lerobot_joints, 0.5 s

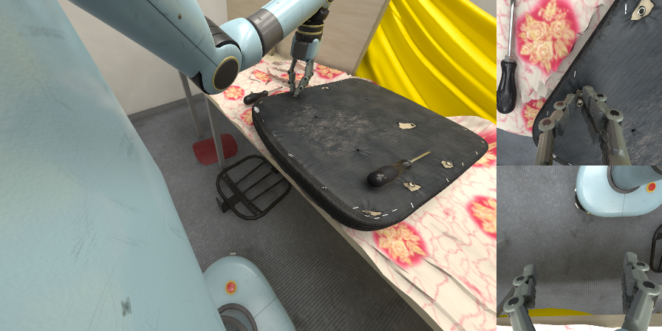R joints -24 0 133 0 -106 0, 217 -241 743, 0 0 -100, 0 100 0, 104. L joints 38 23 71 19 -107 -166, 546 425 832, 0 0 -100, 36 -93 0, 8. Torso joints 434. Camera 116 63 1104, 34 52 -78, 83 -55 0
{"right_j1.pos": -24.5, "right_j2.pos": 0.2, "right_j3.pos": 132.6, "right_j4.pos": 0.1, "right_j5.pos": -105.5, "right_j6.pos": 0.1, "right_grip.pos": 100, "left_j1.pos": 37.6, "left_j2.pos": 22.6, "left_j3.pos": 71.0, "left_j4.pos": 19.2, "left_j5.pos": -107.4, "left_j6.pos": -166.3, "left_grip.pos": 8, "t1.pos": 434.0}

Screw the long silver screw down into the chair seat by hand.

{"right_j1.pos": -24.4, "right_j2.pos": 0.2, "right_j3.pos": 132.6, "right_j4.pos": 0.1, "right_j5.pos": -105.5, "right_j6.pos": 0.1, "right_grip.pos": 100, "left_j1.pos": 37.5, "left_j2.pos": 22.7, "left_j3.pos": 71.3, "left_j4.pos": 19.5, "left_j5.pos": -107.4, "left_j6.pos": -128.4, "left_grip.pos": 16, "t1.pos": 434.0}
